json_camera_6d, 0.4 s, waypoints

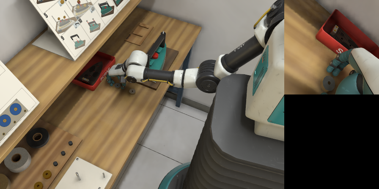R -119 -47 1319, 0 61 79, -90 -35 27, 42, tips 15 18 124, 24 75 126, 7 76 126, -10 40 66, -21 39 59. Base. Camera 1035, 1 -61 -79
{"arm": {"position": [-0.119, -0.047, 1.319], "rotation": [-0.441, 0.708, -0.552, -0.897, -0.351, 0.268], "gripper": 0.042, "thumb": [0.015, 0.018, 0.124], "index": [0.024, 0.075, 0.126], "middle": [0.007, 0.076, 0.126], "ring": [-0.010, 0.040, 0.066], "little": [-0.021, 0.039, 0.059]}, "base": [0.000, 0.000, 0.000]}

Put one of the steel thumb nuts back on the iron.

{"arm": {"position": [-0.119, -0.046, 1.320], "rotation": [-0.444, 0.703, -0.556, -0.896, -0.359, 0.262], "gripper": 0.035, "thumb": [0.015, 0.024, 0.124], "index": [0.024, 0.068, 0.126], "middle": [0.007, 0.070, 0.126], "ring": [-0.010, 0.040, 0.066], "little": [-0.021, 0.039, 0.060]}, "base": [0.000, 0.000, 0.000]}
